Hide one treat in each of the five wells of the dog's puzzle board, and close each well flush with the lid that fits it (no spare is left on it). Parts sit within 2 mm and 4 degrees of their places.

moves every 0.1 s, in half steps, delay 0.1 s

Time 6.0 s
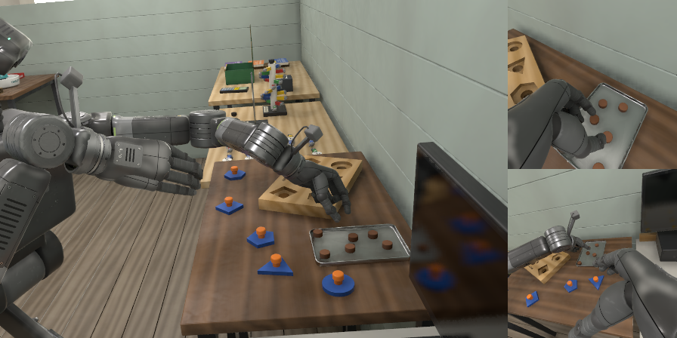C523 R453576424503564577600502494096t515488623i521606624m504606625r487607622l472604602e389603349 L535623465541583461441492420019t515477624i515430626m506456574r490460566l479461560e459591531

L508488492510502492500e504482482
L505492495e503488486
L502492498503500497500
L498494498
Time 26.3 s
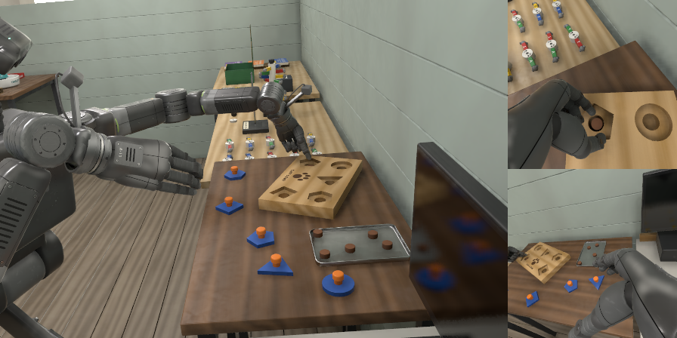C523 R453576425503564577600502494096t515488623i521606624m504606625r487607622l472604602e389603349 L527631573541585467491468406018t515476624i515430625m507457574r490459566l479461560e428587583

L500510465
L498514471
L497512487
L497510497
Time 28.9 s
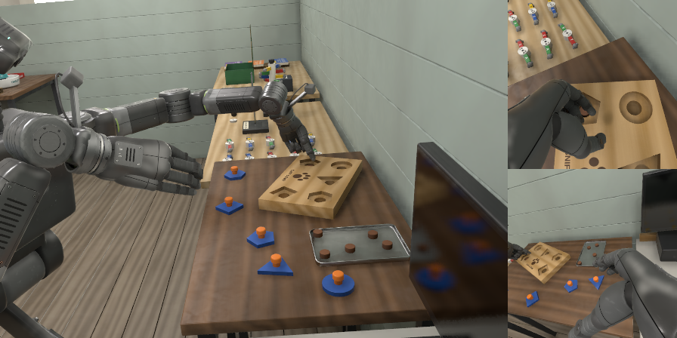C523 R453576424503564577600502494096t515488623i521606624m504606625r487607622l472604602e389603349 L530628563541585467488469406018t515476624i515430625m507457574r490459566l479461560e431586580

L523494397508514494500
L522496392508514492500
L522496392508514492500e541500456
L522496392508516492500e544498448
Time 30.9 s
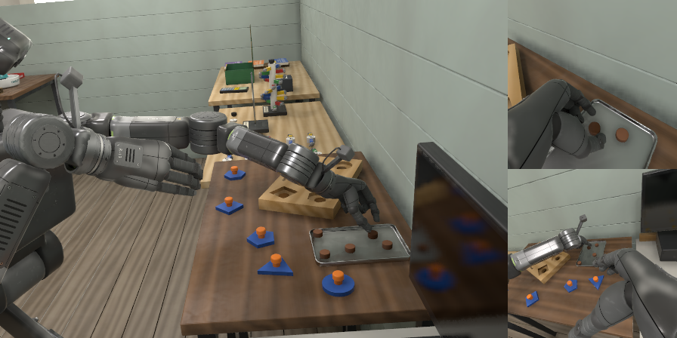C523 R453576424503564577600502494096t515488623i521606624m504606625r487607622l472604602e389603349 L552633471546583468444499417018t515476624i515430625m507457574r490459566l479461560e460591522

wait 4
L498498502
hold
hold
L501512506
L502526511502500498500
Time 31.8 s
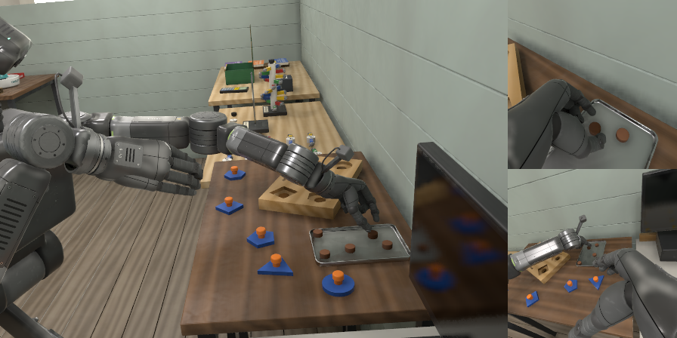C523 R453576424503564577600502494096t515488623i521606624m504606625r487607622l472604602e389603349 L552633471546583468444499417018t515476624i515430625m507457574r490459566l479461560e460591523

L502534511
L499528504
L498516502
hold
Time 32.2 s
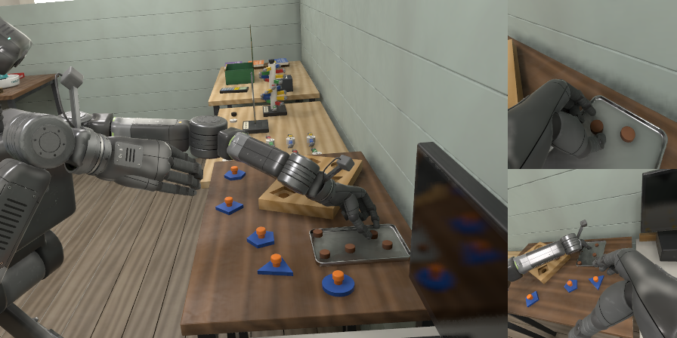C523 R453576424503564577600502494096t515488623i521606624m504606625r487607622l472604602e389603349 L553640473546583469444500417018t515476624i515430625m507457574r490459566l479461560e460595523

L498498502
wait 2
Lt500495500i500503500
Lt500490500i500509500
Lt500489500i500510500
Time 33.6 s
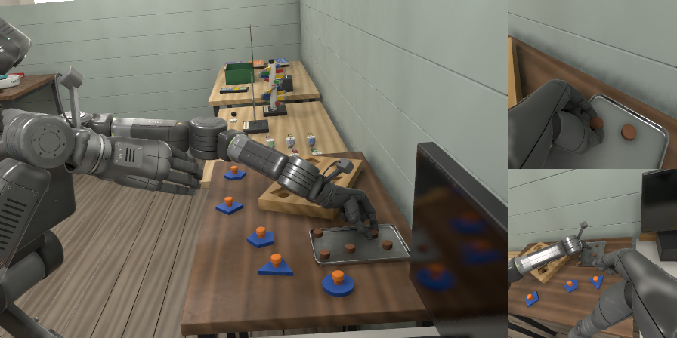C523 R453576424503564577600502494096t515488623i521606624m504606625r487607622l472604602e389603349 L552640473546583469444501417008t515469624i515436625m507456570r490459562l479461556e460595523

L497444542500494500500
L495446567500490500500
L494458589500486500500
L495472603500486500500
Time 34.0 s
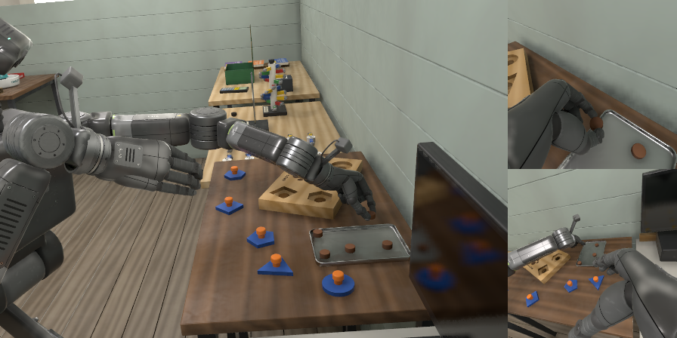C523 R453576424503564577600502494096t515488623i521606624m504606625r487607622l472604602e389603349 L552630481548583471447501415007t515469624i516436625m507457569r490459561l478460555e459590530

L494486609498486500500e483492568
L494494611500486500500e479492567
L494496611500486500500e478496563
L496498612500486502500e477500556
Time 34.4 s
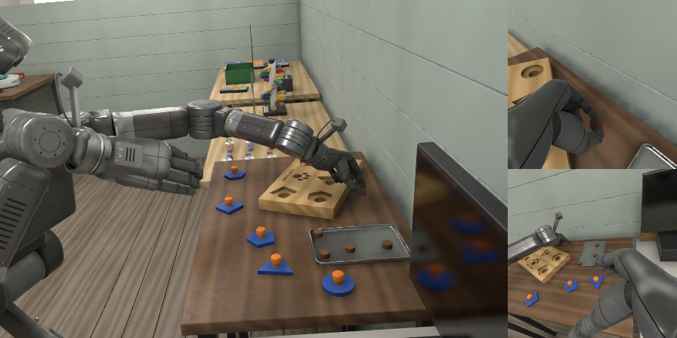C523 R453576424503564577600502494096t515488623i521606624m504606625r487607622l472604602e389603349 L552627503550583475456500410007t515469624i516436625m507457569r490459561l478460555e456588544

L496498610500486500500e476500552
L494498607500484500500t501497500i500504499e478500544
L494498609500484500500e476500544
L494498609500486500500e476500542
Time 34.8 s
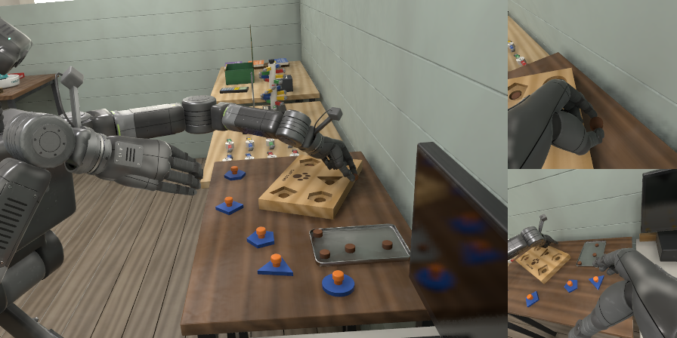C523 R453576425503564577600502494096t515488623i521606624m504606625r487607622l472604602e389603349 L551627526552583481465500406007t515469624i515436625m507457569r490459561l478460555e451588556

L494502609500486500500e477502538
L493502605500486500500e478502532
L495506597500486500500e482502525
L494508583500488500500
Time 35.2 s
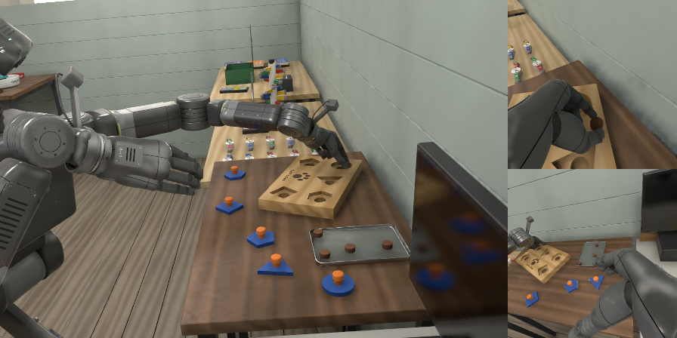C523 R453576425503564577600502494096t515488623i521606624m504606625r487607622l472604602e389603349 L550628549554583486475499403007t516469624i515437625m507457569r490459561l478460555e446588564

L496508563502492498500
L497502540502494498500
L498498518
L497496503
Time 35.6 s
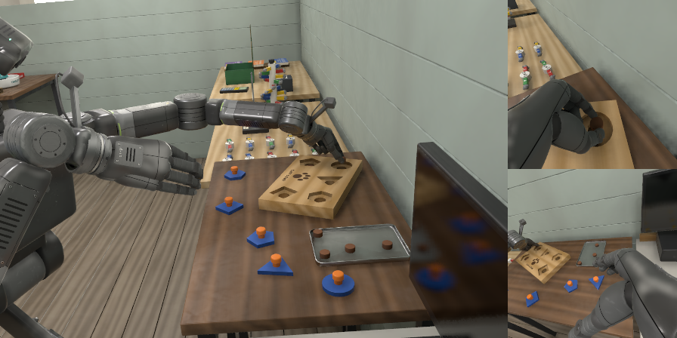C523 R453576425503564577600502494096t515488623i521606624m504606625r487607622l472604602e389603349 L550630563555583490481500402007t516469624i515437625m507457569r490459561l478460555e443589567

L497496497500500500500
hold
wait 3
L497496495
hold
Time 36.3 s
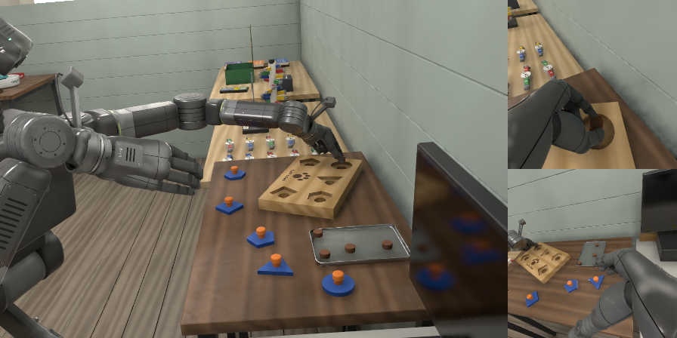C523 R453576425503564577600502494096t515488623i521606624m504606625r487607622l472604602e389603349 L550630564555583490482500402007t516469624i515437625m507457569r490459561l478460555e443589568

hold
L498496500
hold
L498498500
L496512499
L496526501
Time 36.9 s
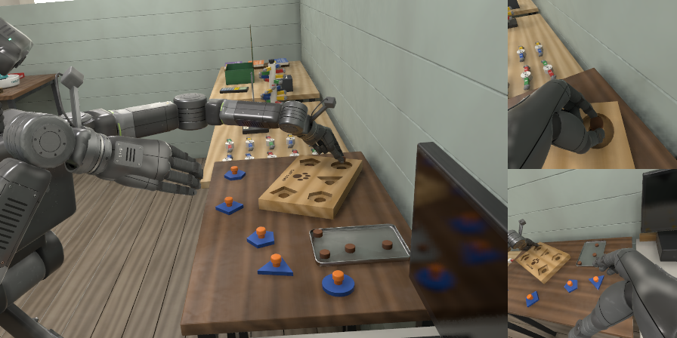C523 R453576425503564577600502494096t515488623i521606624m504606625r487607622l472604602e389603349 L550630564555583490482500402007t516469624i515437625m507457569r490459561l478460555e443589567

L496526501
L498516500
L498506498
hold
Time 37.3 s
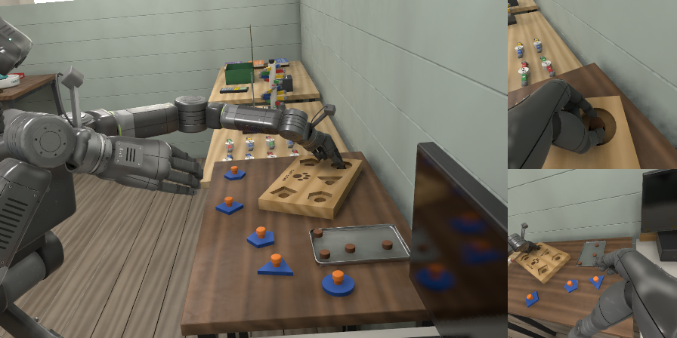C523 R453576425503564577600502494096t515488623i521606624m504606625r487607622l472604602e389603349 L550636564555583490482500402007t516469624i515437625m507457569r490459561l478460555e443590567

hold
Li500503499
Lt500499500i500501500
Lt500501500i500499500
Lt500501500i500498500
Lt500502500i500498500
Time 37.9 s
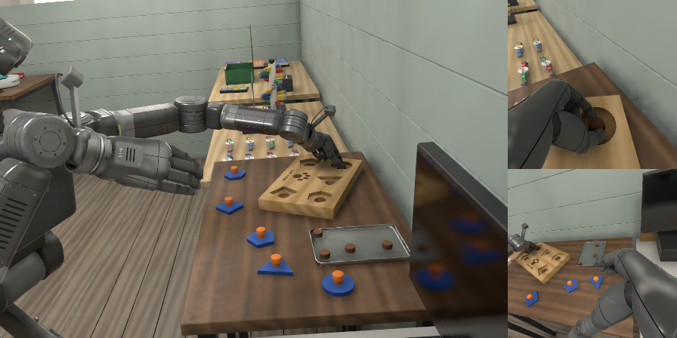C523 R453576425503564577600502494096t515488623i521606624m504606625r487607622l472604602e389603349 L550636564555583490482500402008t515470625i515436625m507457569r490459561l478460555e443591567

Lt500503500i500498500
Lt500503500m500500501r500500501l500500501
Lm500500502r500500502l500500502
hold
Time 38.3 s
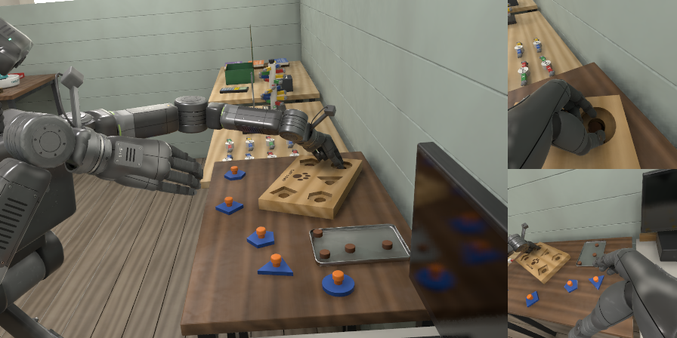C523 R453576425503564577600502494096t515488623i521606624m504606625r487607622l472604602e389603349 L550636564555583490482500402012t515473625i515434625m507457569r490459561l478460555e443591567

Lm500500502r500500502l500500502
L496492499498500502500m499500502r500500502
L498486502490500506500m499500502
L500482502481502512500m500500502r500500502l501500501
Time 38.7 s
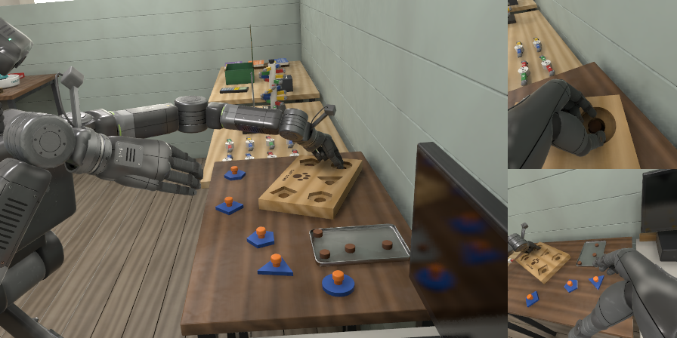C523 R453576425503564577600502494096t515488623i521606624m504606625r487607622l472604602e389603349 L550635564554583489482498402013t515473625i515433625m506457571r490459564l478460558e443591567

L500482502474502517500m500500502r500501501
L500482500471502518500r500501501
L500482500471502518500r500501501l500501501
L500484498471502518500m500499501
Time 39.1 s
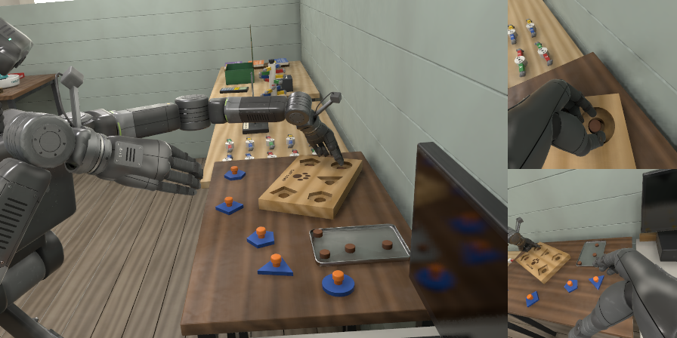C523 R453576425503564577600502494096t515488623i521606624m504606625r487607622l472604602e389603349 L550632564544586473482479404013t515473625i515433625m506457573r490460565l479460559e445589565

L501490496481502510500
hold
L496496499500500500500
hold
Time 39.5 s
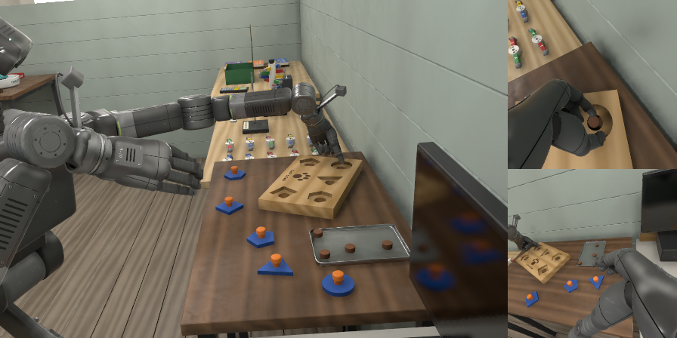C523 R453576424503564577600502494096t515488623i521606624m504606625r487607622l472604602e389603349 L550631563538585463483467407014t515473625i515433625m506456574r490460566l479461560e448587561

hold
hold
L493504486t500503500i500497500
L489512475
L490514479
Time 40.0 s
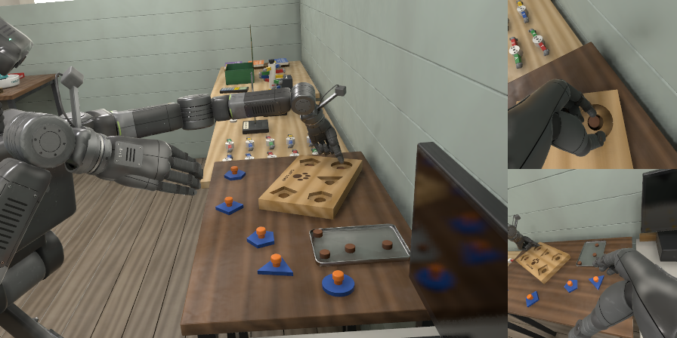C523 R453576425503564577600502494096t515488623i521606624m504606625r487607622l472604602e389603349 L550632562538585463483467407014t515474625i515432625m506456574r490460566l479461560e447588562

L495510493
L498508500
L498506500
L498502498
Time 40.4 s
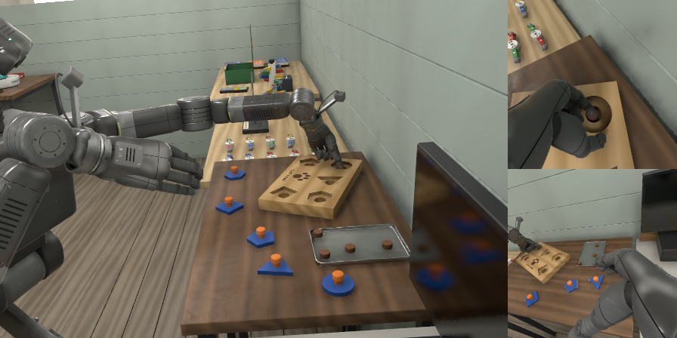C523 R453576424503564577600502494096t515488623i521606624m504606625r487607622l472604602e389603349 L549635560538585463483467407018t515476625i515430625m506456574r490460566l479461560e447589562

L499500496e503494495
hold
L499500494
L498496498i499498501
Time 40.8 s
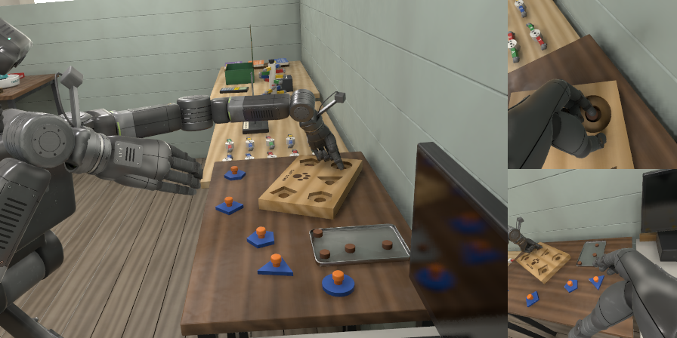C523 R453576425503564577600502494096t515488623i521606624m504606625r487607622l472604602e389603349 L549635559538585463483467407018t515476625i516431625m506456574r490460566l479461560e447588562

L498494500
L498488500i499497501
L498484502
L499478512
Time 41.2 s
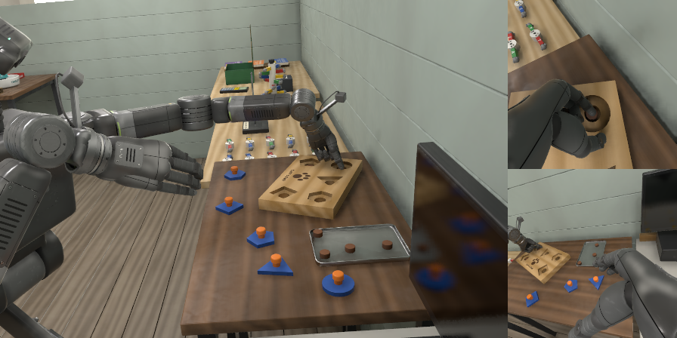C523 R453576424503564577600503494096t515488623i521606624m504606625r487607622l472604602e389603349 L550634559538585463483467407018t515476625i515430626m506456574r490460566l479461560e447588562

L501476525i500501499
L502482521
hold
hold
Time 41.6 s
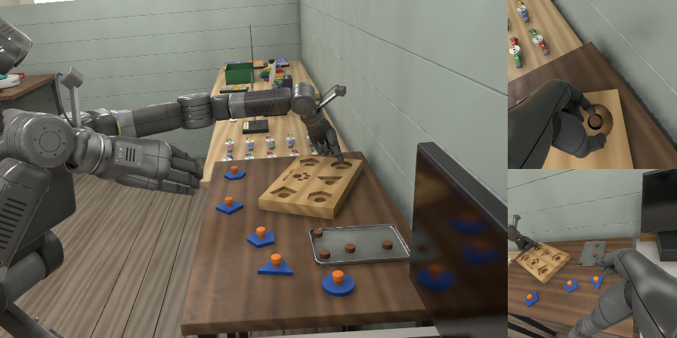C523 R453576425503564577600502494096t515488623i521606624m504606625r487607622l472604602e389603349 L550631563538585463483467407018t515476625i515430625m506456574r490460566l479461560e448587561

hold
L493504484
L490512473
L491514477
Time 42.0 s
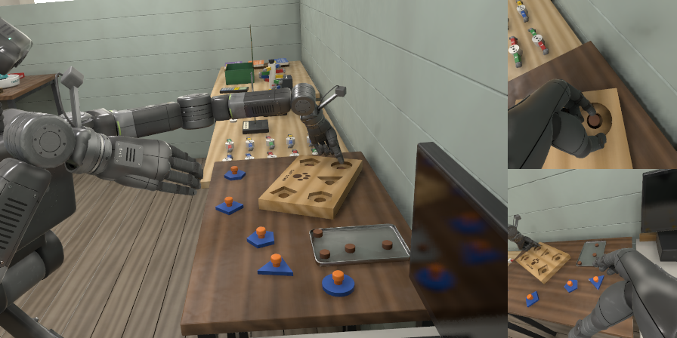C523 R453576425503564577600502494096t515488623i521606624m504606625r487607622l472604602e389603349 L550632561538585463483467407018t515476625i515430625m506456574r490460566l479461560e447587561

L495510493
L498506500
L498506500
hold
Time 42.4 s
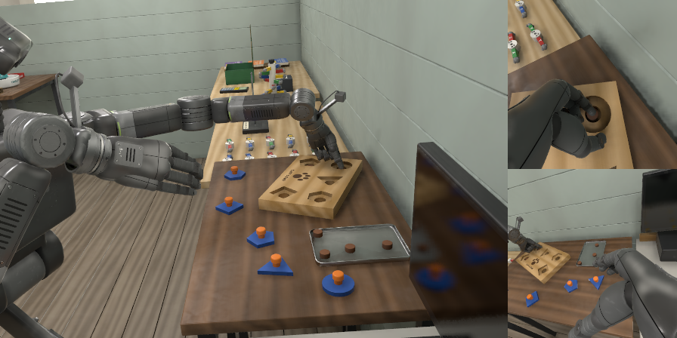C523 R453576424503564577600502494096t515488623i521606624m504606625r487607622l472604602e389603349 L549634560538585463483467407018t515476625i515430625m506456574r490460566l479461560e447588562

L497500497
hold
L499498496
L498496498
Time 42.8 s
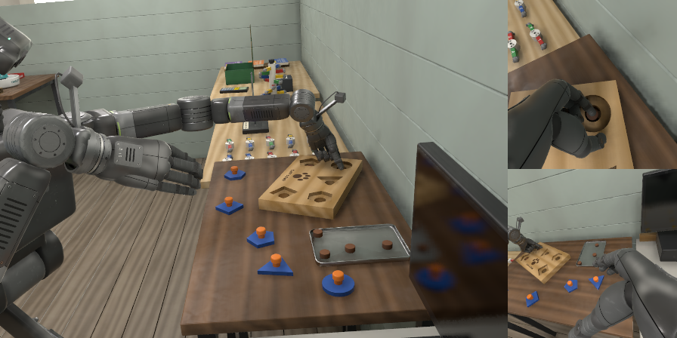C523 R453576424503564577600502494096t515488623i521606624m504606625r487607622l472604602e389603349 L549635559538585463483467407018t515476625i515431625m506456574r490460566l479461560e447589562

L498492498i499498501
L498486500
L498482502
L499478514
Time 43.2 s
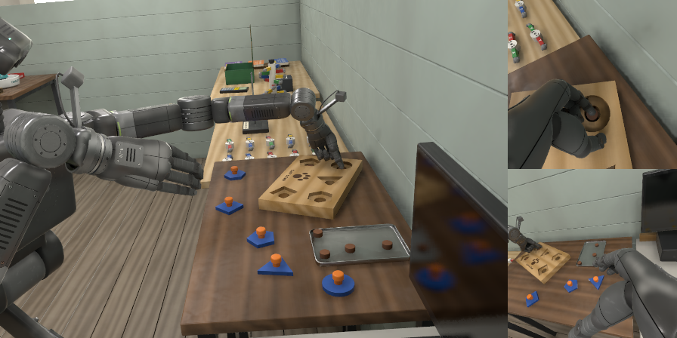C523 R453576425503564577600503494096t515488623i521606624m504606625r487607622l472604602e389603349 L550634559538585463483467407019t515476625i515429626m506456574r490460566l479461560e447588562

L503478525i500501500
L501482521
hold
hold
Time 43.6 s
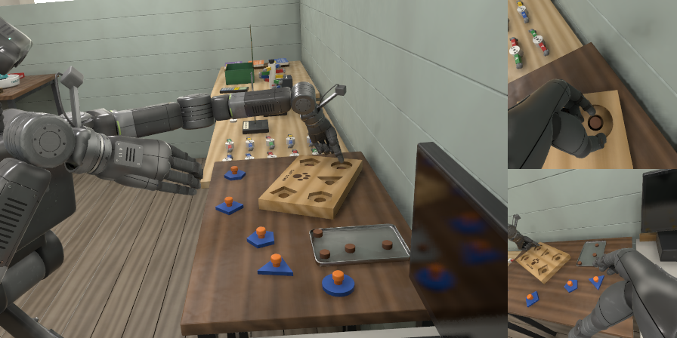C523 R453576425503564577600502494096t515488623i521606624m504606625r487607622l472604602e389603349 L550631563538585463483467407018t515476625i515430626m506456574r490460566l479461560e448587561

hold
L496492483
L494486464
L491482441502504498500
L486484423505510495500e499494506
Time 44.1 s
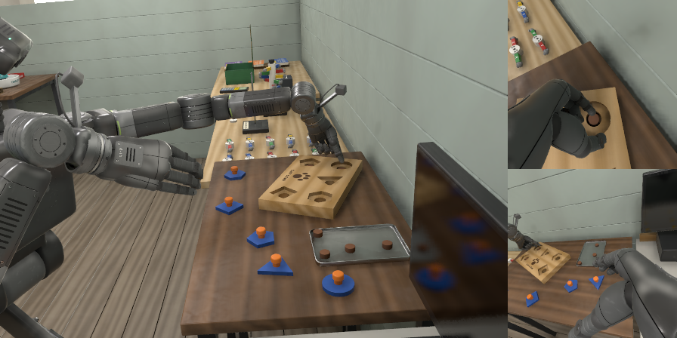C523 R453576425503564577600502494096t515488623i521606624m504606625r487607622l472604602e389603349 L550630561538585463483467407018t515476625i515430626m506456574r490460566l479461560e448587561

L484490408506512493500
L482492398506514491500
L484494390508516492500
L484496390508516492500
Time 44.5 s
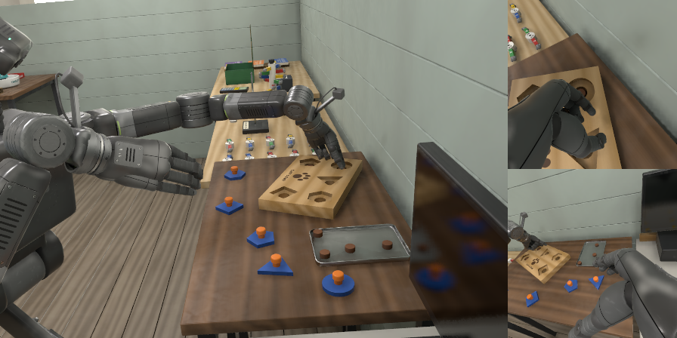C523 R453576424503564577600502494096t515488623i521606624m504606625r487607622l472604602e389603349 L547628542539585464474472407018t515476625i515430626m506456574r490460566l479461560e447586562

L484498390508516493500e516500473
L483498392506516493500e517498471
L484496390506516491500e520498466
L481498391508514492500
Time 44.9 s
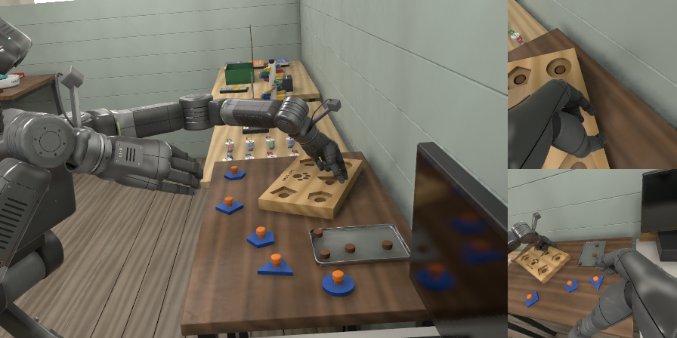C523 R453576424503564577600502494096t515488623i521606624m504606625r487607622l472604602e389603349 L544628520540584464463479410018t515476625i515430626m506456574r490460566l479461560e450587558

L483496392508514492500
L483496392508514492500
L484498390506516491500e523500444
L482502389508516492500e522500439
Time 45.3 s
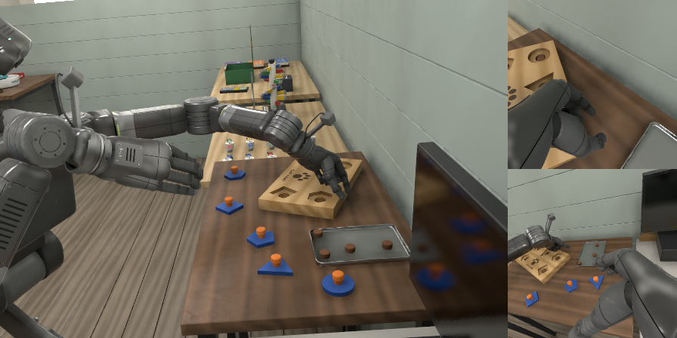C523 R453576424503564577600502494096t515488623i521606624m504606625r487607622l472604602e389603349 L541628497541584464452486413018t515476625i515430626m506456574r490460566l479461560e454588549

L483504392508516492500e521502435
L483512394508516492500e519508433
L485516400506514491500e515510434
L487520413506512493500
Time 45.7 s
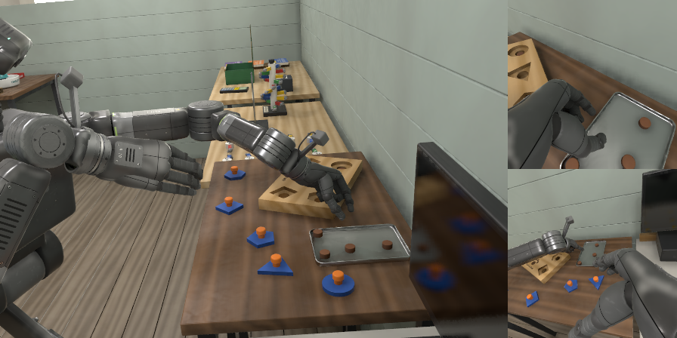C523 R453576424503564577600502494096t515488623i521606624m504606625r487607622l472604602e389603349 L538629475542584465442494419018t515476625i515430626m506456574r490460566l479461560e458588536

L489516432503510495500
L491514449503508495500
L494506474
hold
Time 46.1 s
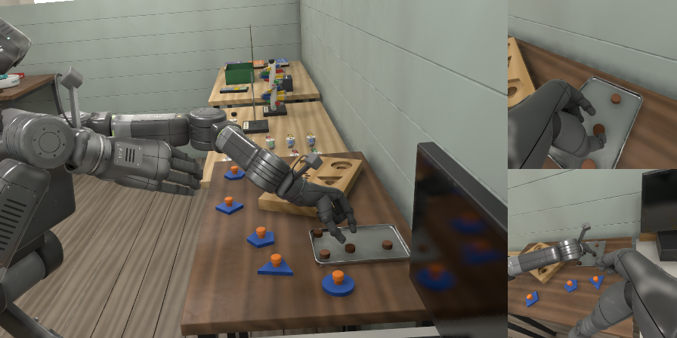C523 R453576424503564577600502494096t515488623i521606624m504606625r487607622l472604602e389603349 L536633460543583464436500423018t515476625i515430626m506456574r490460566l479461560e460590526

L498498502
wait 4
L500498502
hold
hold
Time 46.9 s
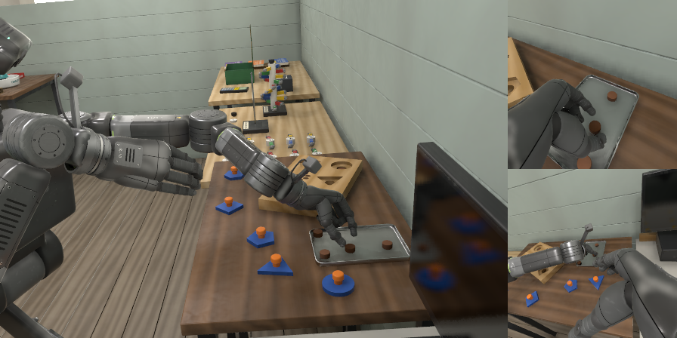C523 R453576424503564577600502494096t515488623i521606624m504606625r487607622l472604602e389603349 L536634459543583464436500423018t515476625i515430626m506456574r490460566l479461560e460591525

L498498502
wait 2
L503510507
L506522512
L504530511500500502500
